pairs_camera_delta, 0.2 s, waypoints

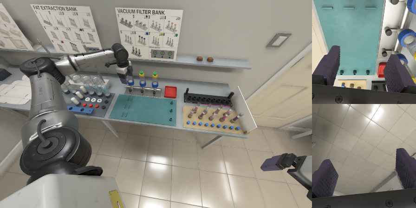R 329 195 250, 0 58 81, 57 67 -48, 94. L -191 -173 693, 0 58 82, 31 -78 55, 71. Head 55 54. Camera 1517, 0 -58 -81

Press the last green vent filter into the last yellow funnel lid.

R: position x=+0 y=+0 z=+0 | L: position x=+2 y=+6 z=-4 rotation rx=-0.4 ry=+0.2 rz=-0.1 grip=+23
